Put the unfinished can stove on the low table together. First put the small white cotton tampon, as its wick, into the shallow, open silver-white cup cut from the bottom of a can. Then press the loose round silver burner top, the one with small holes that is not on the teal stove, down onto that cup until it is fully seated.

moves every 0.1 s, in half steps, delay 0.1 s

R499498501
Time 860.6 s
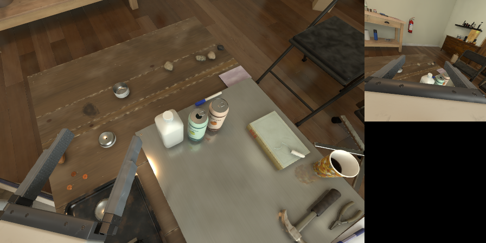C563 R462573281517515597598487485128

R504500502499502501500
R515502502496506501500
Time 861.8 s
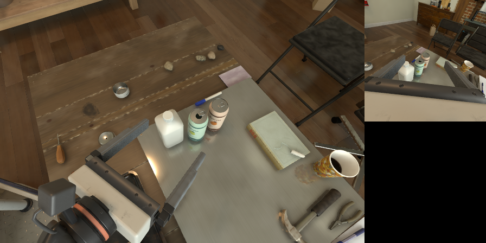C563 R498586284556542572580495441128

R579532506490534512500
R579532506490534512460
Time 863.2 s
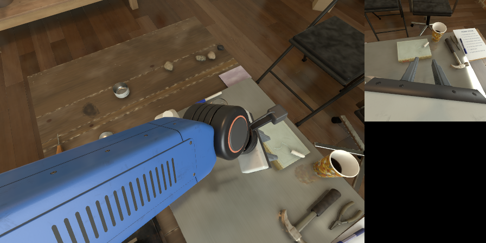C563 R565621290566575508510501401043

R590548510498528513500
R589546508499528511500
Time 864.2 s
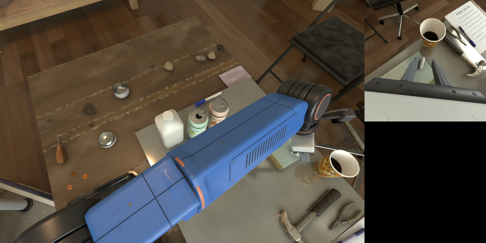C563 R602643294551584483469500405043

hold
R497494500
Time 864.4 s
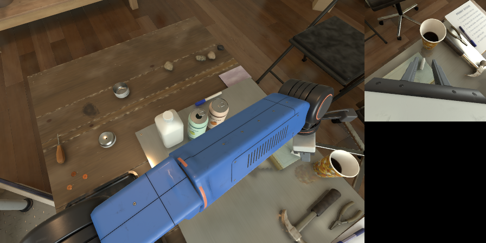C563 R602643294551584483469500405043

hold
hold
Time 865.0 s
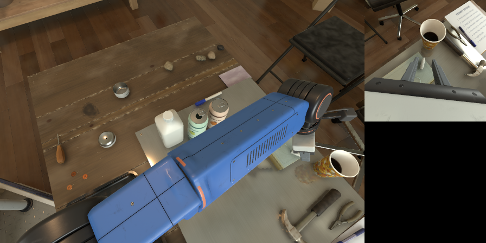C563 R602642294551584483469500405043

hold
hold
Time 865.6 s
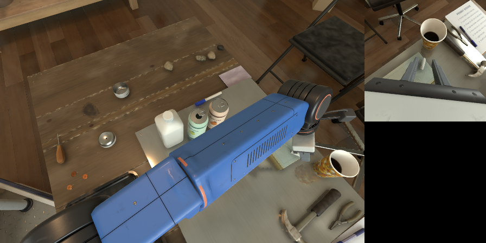C563 R603644294551584483469500405043

R508528503
R506528500500500500485
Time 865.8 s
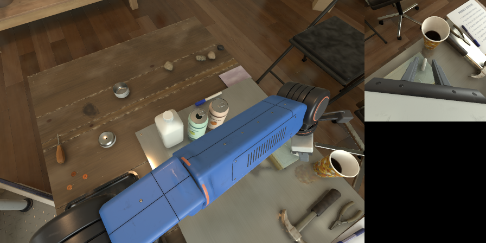C563 R604648295551584483469500405043

R501520499
R499514499
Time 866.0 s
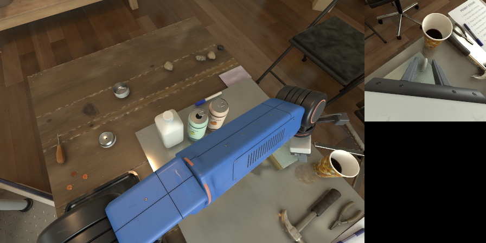C563 R604651295551584483469500405043

R499504499
R499500499
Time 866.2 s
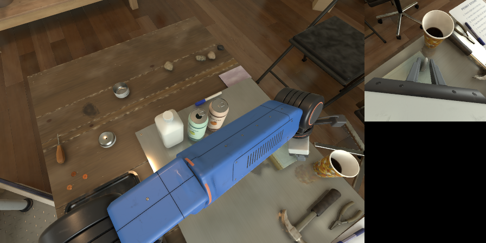C563 R604652295551584483469500405028

R499496499500500500481
hold
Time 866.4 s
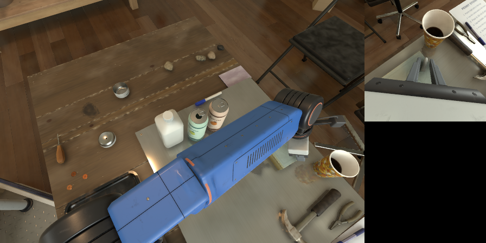C563 R604652295551584483469500405012

hold
hold
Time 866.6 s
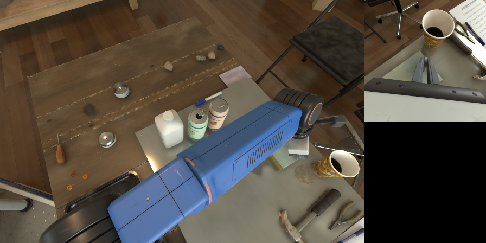C563 R604652295551584483469500405011

R499496499500500500497
hold
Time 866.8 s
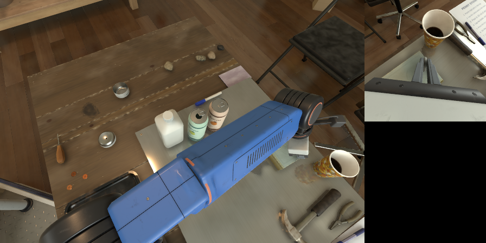C563 R604652295551584483469500405011

hold
R494488508500498497500
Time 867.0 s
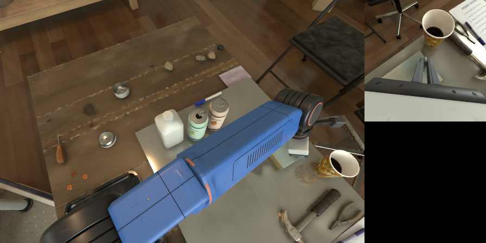C563 R604653295551584483469500405011

R488480519500494497500
R476468539501492499500
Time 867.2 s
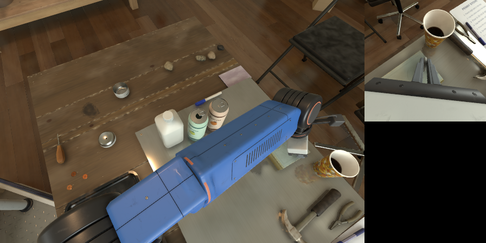C563 R603651297552584484471500404011

R465460554501488499500
R447456570500484497500
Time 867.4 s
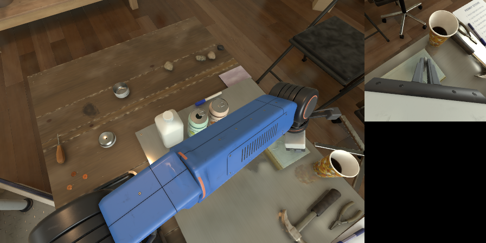C563 R600648302553584486475500403011

R433458575500482497500
R423464576500482497500
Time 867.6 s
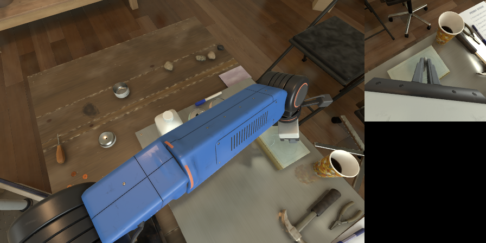C563 R593644311555583490481500402011

R419466574501482499500
R415472573501482499500
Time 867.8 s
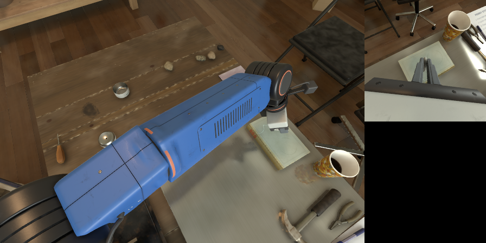C563 R584641319556582494488501401011

R412474570501482499500
R409478567501482499500
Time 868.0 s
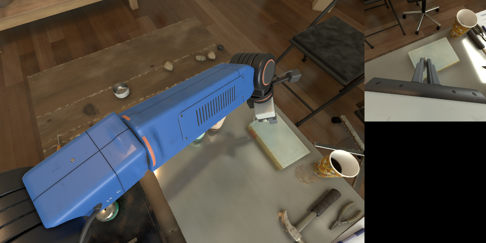C563 R575639327557582498495501400011

R409478564501482499500
R405480562500482497500
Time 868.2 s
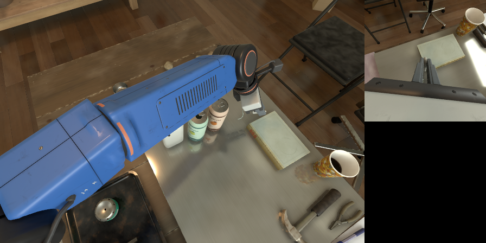C563 R566637334558581502501501400011

R404482561500482497500
R403484556501482499500
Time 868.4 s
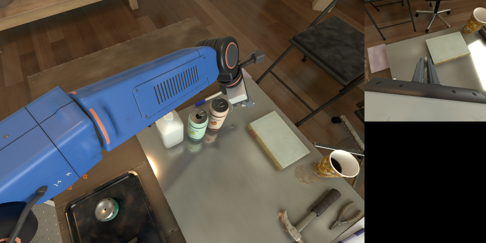C563 R555635341559581505508501400011

R400486553501482499500
R397486551501482499500
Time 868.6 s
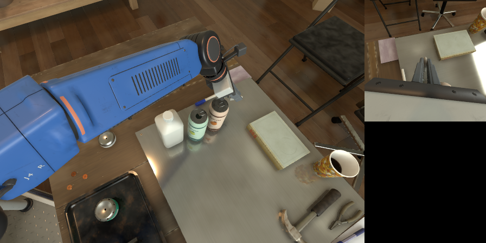C563 R545634347559580510515501401011

R397488548501482499500
R397490545501482499500
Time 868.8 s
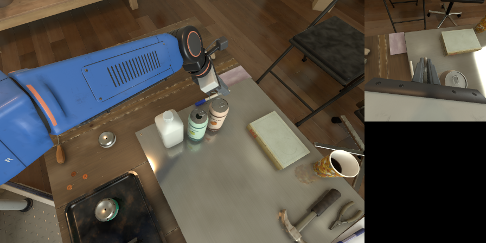C563 R534633352559580514521502402011

R395490542501482499500
R391490537501482499500
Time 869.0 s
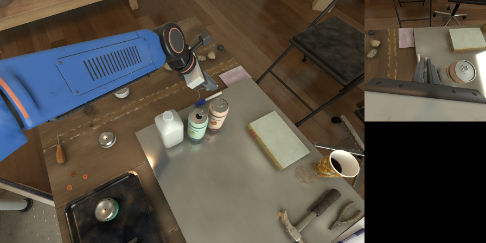C563 R523633357559579518528502404011

R389492533501482499500
R390492528500482497500
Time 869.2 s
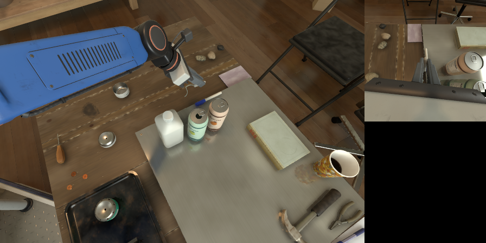C563 R511632361558578523534502406011

R389494523499482499500
R387494519500482500500
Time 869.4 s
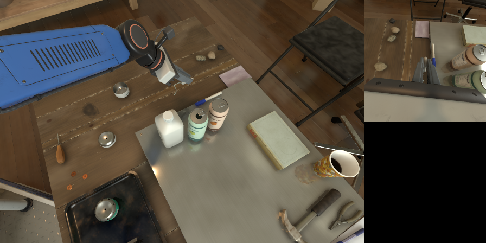C563 R499632364557578526540501408011

R388498510501482499500
R387498503501480499500
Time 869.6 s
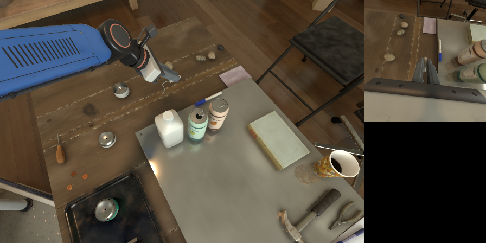C563 R487632365556577530546501411011

R387500498501482499500
R387502489500482497500
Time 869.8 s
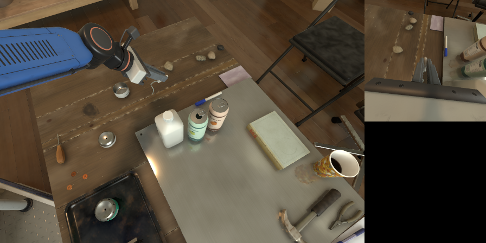C563 R475633365555576534552501415011

R390504481499482499500
R402502476500484500500
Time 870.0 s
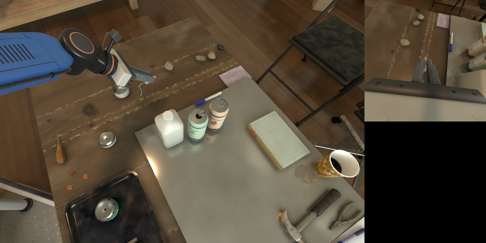C563 R463633363553576538558500419011

R419502476500486500500
R441500483500490500500
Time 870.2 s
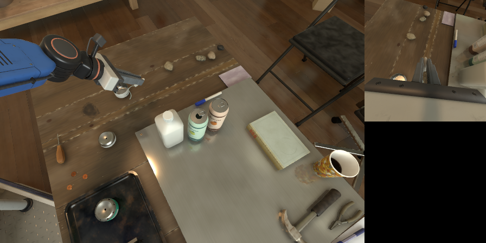C563 R454634361551575541562500422011

R465500489500494500500
R482500495
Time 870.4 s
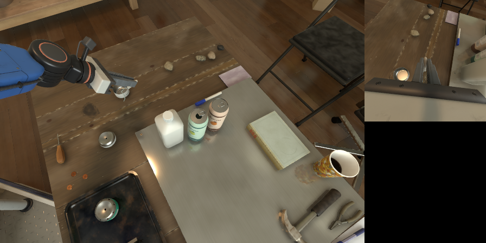C563 R450634360551575542564500423011

hold
R499494499
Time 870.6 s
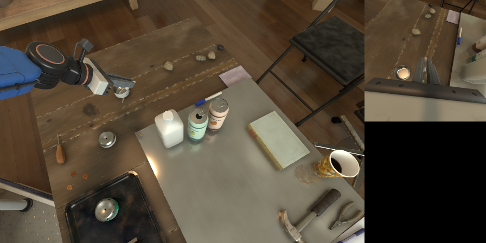C563 R449635360550575542564500424011

hold
hold
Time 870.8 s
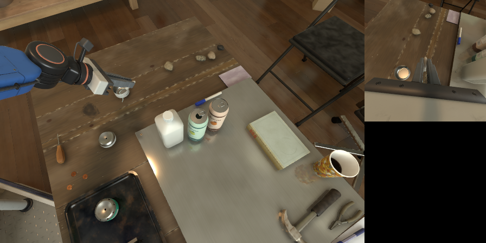C563 R449634360550576542564500423011

hold
R494498508501500499500
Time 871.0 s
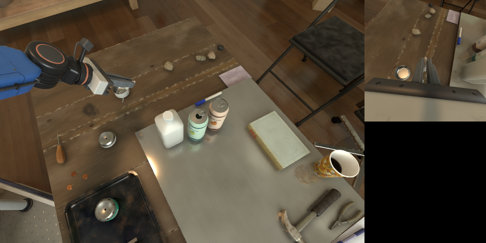C563 R449634360550576542564500423011

R486500521503500497500
R477502540505500493500
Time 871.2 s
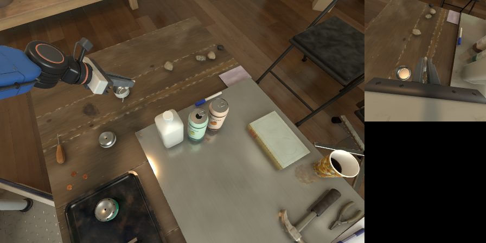C563 R448635362551575543564500424011

R468504557508500490500
R460510566509500489500
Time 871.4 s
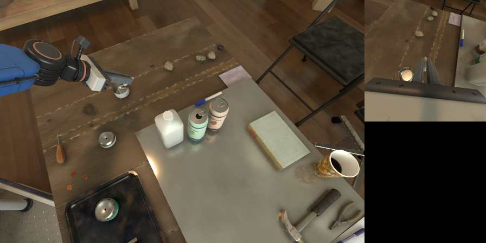C563 R445636368553572544564500423011

R462516565509500489500
R470534547509500489500
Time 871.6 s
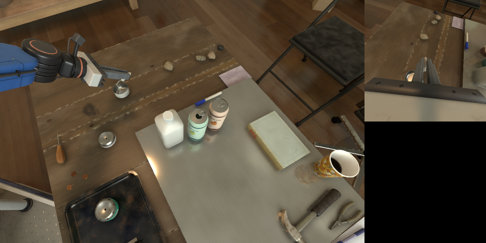C563 R441638375556569546564499423011

R480550526510498491500
R491558508509498492500
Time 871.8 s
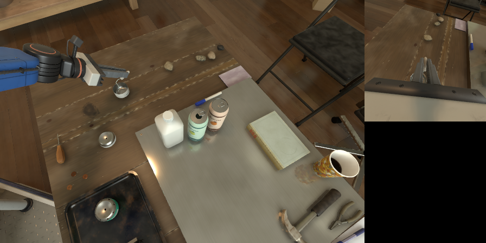C563 R439643378558565549564500423011

R493558498506500492500
R489544494505500493500
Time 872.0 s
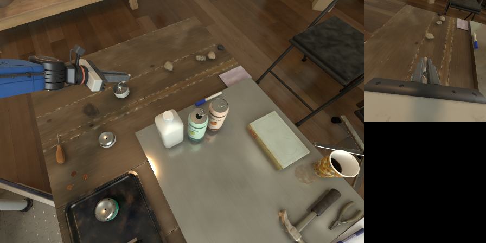C563 R438650378560562550564500423011

R483528491
R478512488
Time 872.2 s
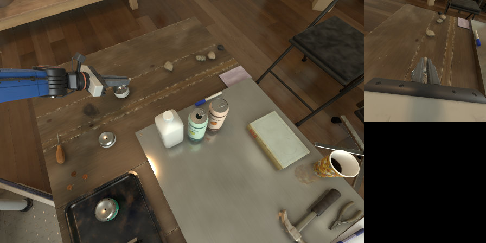C563 R437654377561561551565500424011

R475504485
R475502485
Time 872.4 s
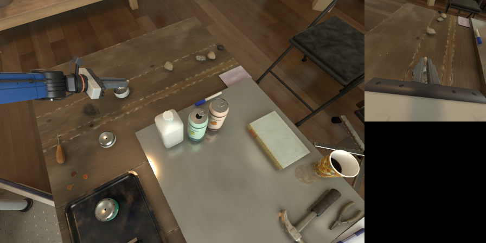C563 R434655376561561551565500424011

R474502486
R481510491494500508500
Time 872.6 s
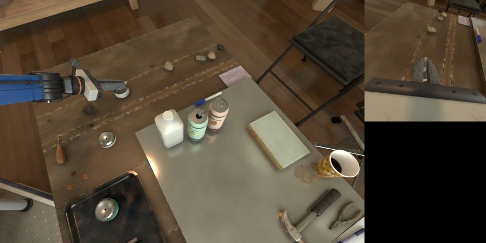C563 R431656375561561551565500424011

R489518494486500518500
R497524497482500522500
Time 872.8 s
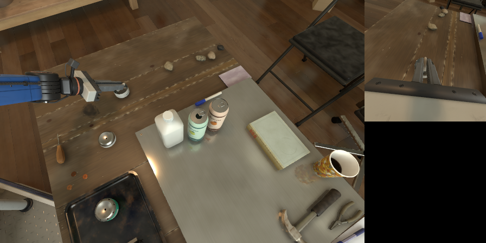C563 R430658374557567548564500424011

R496524498482500522500
R497518500484500518500
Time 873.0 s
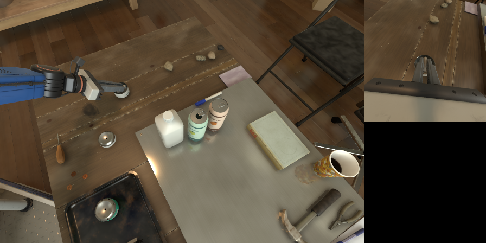C563 R430661374551574543564500423011

R497510500490500512508
hold
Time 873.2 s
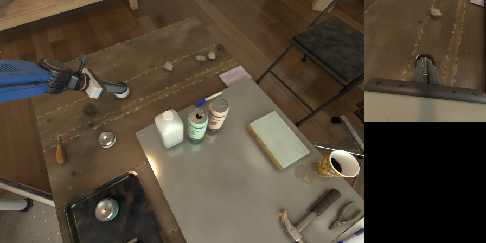C563 R430663374548578540564500424011

R499498499
hold
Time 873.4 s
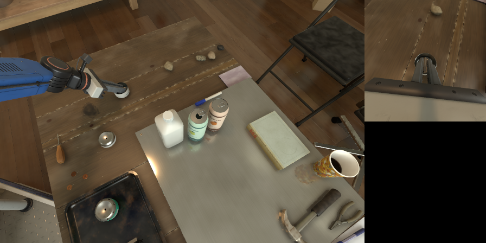C563 R430663374547579540564500424019

hold
hold
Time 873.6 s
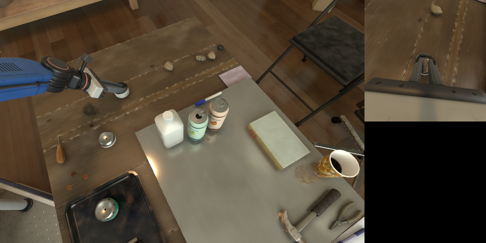C563 R430663374547579540564500424019

hold
hold
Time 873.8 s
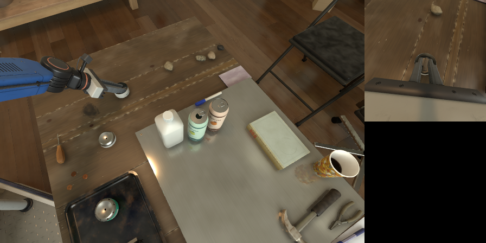C563 R430663374547579540564500424019

R499486499
R499470499
